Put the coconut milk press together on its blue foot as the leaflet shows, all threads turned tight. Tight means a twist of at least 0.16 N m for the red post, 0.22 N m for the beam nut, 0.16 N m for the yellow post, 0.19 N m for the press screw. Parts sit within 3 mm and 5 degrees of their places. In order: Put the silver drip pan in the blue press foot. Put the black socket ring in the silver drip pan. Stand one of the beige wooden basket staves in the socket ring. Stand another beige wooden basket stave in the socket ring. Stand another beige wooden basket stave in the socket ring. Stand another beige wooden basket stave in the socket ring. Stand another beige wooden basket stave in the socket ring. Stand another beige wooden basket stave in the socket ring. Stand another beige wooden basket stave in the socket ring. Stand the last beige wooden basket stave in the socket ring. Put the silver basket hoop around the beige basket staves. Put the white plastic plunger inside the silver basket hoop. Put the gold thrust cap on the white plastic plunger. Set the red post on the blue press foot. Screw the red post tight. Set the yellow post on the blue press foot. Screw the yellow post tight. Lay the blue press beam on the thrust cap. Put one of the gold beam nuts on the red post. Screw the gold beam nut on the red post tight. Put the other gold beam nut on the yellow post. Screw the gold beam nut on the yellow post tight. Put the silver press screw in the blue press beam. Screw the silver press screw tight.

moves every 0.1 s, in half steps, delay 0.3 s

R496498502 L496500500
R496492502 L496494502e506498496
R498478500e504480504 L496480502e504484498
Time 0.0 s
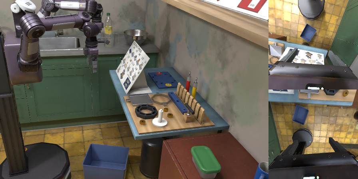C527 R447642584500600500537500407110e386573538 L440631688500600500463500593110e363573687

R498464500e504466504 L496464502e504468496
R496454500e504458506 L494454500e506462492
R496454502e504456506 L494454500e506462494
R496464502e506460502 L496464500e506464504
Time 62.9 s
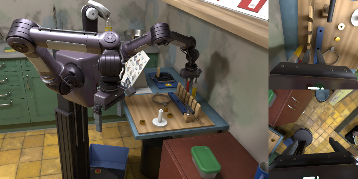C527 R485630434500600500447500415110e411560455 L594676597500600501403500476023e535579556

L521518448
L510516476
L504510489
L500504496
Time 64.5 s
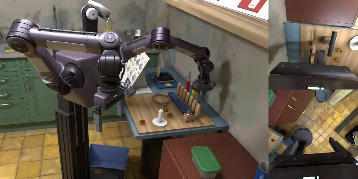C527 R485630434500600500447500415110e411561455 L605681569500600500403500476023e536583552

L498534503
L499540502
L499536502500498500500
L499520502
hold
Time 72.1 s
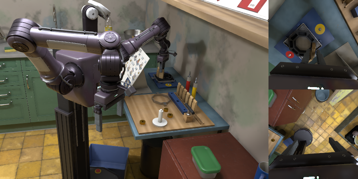C527 R485629434500600500447500415110e412560455 L562687692500600500448499414023e543586625

L498462499
L502452489500502500500
L507462469500504500500
L517474443500510500500
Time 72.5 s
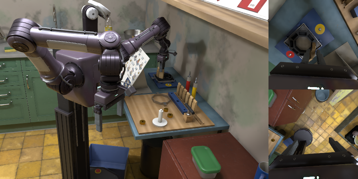C527 R485629434500600500447500415110e412560455 L562685692500600499448499414023e543586624

L530480413500516500500
L538482395500520500500
L540484384500522500500e506480404
L541488383500528500500e500484405
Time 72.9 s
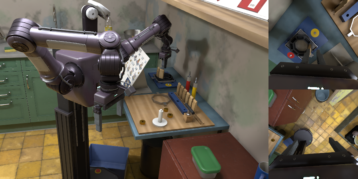C527 R485629434500600500447500415110e412560455 L565677683500600500444500417023e544581617

L540492384500536500500
L538496383498542499500
L538502383498544499500
L540504384500538500500
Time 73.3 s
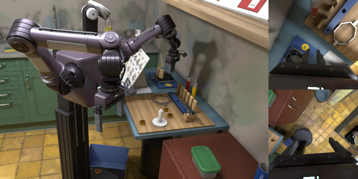C527 R485629434500600500447500415110e412561455 L575675657500600501428500431023e546577595

L541504383500528500500
L540502380498522499500e476498437
L539502382498518499500e476498446
L540502384498516499500e477502452
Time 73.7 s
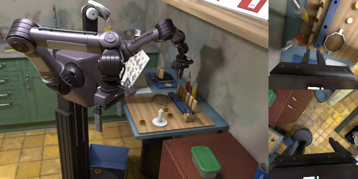C527 R485629434500600500447500415110e411560455 L585676631500600501411500455023e544578575

L541504383500514500500e480506458
L539506386500512500500
L535508397498512499500
L528512421498510499500
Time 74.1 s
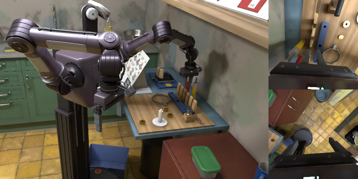C527 R485630434500600500447500415110e411560455 L594677604500600500405500468023e539578562

L516516454
L506516478498502499500
L503510490
L500504496
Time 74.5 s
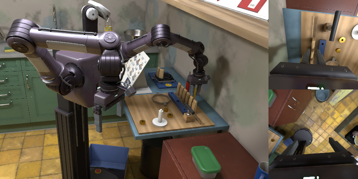C527 R485630434500600500447500415110e411561455 L601679583500600500403500476023e536581555

L498500499500500500500
L499498502
hold
hold
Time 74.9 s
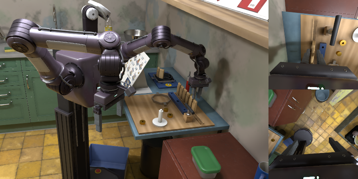C527 R485629434500600500447500415110e411561455 L602681581500600500403500476023e537582554

hold
hold
hold
L498500503
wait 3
L497516501
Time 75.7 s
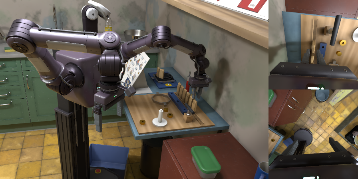C527 R485630434500600500447500415110e411561455 L602681581500600500403500476023e537582555

L497536501
L497542501
L499534502500498500500
L498520503
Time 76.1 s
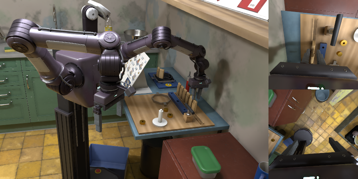C527 R485629434500600500447500415110e411561455 L602684581500600500403500476023e537583554

L496504502
hold
hold
L498498499500500500477
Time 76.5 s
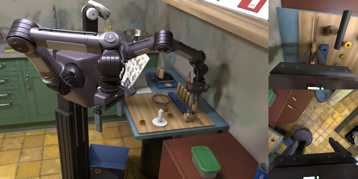C527 R485630434500600500447500415110e411561455 L602690582500600500403500476023e540587554

hold
L499500502
hold
hold
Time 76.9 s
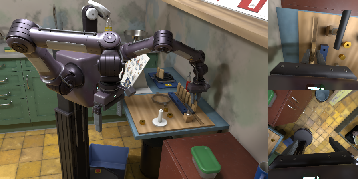C527 R485630434500600500447500415110e411561455 L602690581500600500403500476023e540587554

hold
L497494501
L497466501
L497432501e482464508
L494402503500498500500e471448513
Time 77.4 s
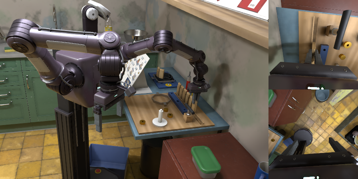C527 R485630434500600500447500415110e411561455 L602690581500600500403500476009e540587554

L486388508500494500500e465444516
L476406514500486500500
L466440519500478500500
L461484523500474500500
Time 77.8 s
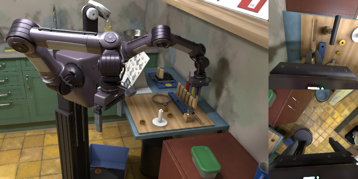C527 R485630434500600500447500415110e411560455 L602677582500600500403500475009e535580555

L456520532499470502500
L449544551499460502500
L445552574500450500500
L451546596500448500500e525504524
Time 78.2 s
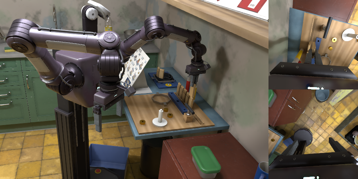C527 R485629434500600500447500415110e411561455 L595663585501600500408500461009e528572555

L461538609500450500500e538502546
L472530618502452501500e543504560
L479524622502454501500
L483516624500456500500
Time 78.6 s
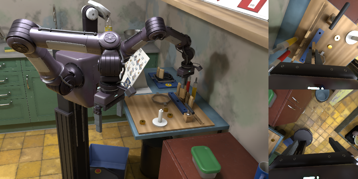C527 R485630434500600500447500415110e411561455 L584674601500600499428500431009e530572557

L485510624501456498500
L485504624501458498500
L484500623500460500500
L482496622500460500500
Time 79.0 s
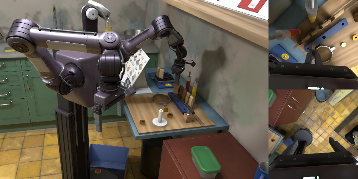C527 R485630434500600500447500415110e411561455 L579679628500600499457499410009e540573574

L482492622503460499500e498504598
L482486622503462499500
L481484619500464500500
L482488605500468500500
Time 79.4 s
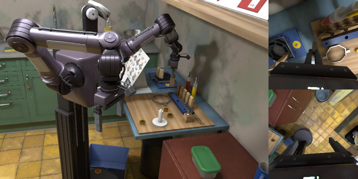C527 R485629434500600500447500415110e411561455 L576680655500600499488499401009e544575595

L486494587501474498500
L490502557503482499500
L494510529502490501500
L497508512
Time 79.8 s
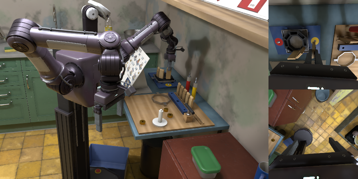C527 R485629434500600500447500415110e411560455 L573678681500600499516499401009e541577617

L497504505501498498500
hold
hold
hold
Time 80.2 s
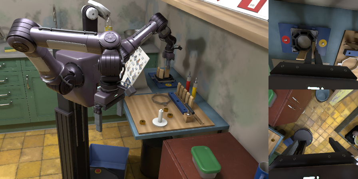C527 R485630434500600500447500415110e412561455 L572680690499600500525500403009e539580625

hold
hold
hold
hold
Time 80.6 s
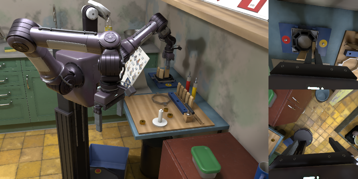C527 R485629434500600500447500415110e411560455 L572680691500600500526500403009e539581625

L498496496
hold
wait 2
L497508501500502500500
L498518499
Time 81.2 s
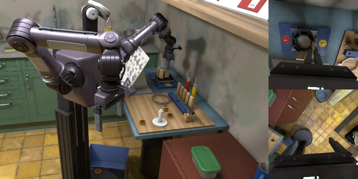C527 R485629434500600500447500415110e412560455 L572680690500600500526500403009e539580625

L497520498498502499500
L497518498
L498518499500500500500
L498516499
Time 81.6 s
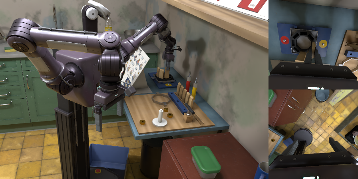C527 R485629434500600500447500415110e412560455 L572683690500600500525500403009e540582625

L497508498
hold
hold
L498498499
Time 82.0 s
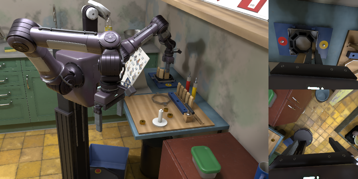C527 R485629434500600500447500415110e412560455 L572687690500600499524499403009e541584626

L498498499500500500514
hold
hold
hold
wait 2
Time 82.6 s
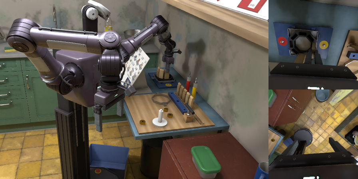C527 R485629434500600500447500415110e411560455 L572687690500600500524500403009e541584626

L496494500
L497474501
L498454496500502500500
L502454480500510500500
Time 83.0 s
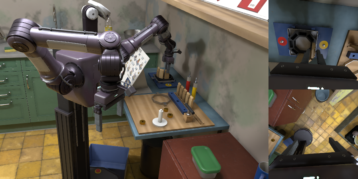C527 R485629434500600500447500415110e412560455 L572687690500600499524500403023e541584626

L508466458500518500500
L517474431500530500500
L524480403500544500500
L527484386500554500500
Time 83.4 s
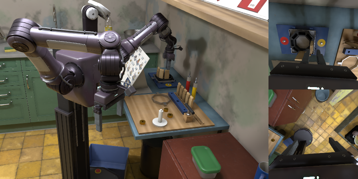C527 R485629434500600500447500415110e412560455 L572679687500600499519500402023e540580623

L527488379500562500500e512488400
L523492377500568500500
L521498378500572500500
L522502379498572499500
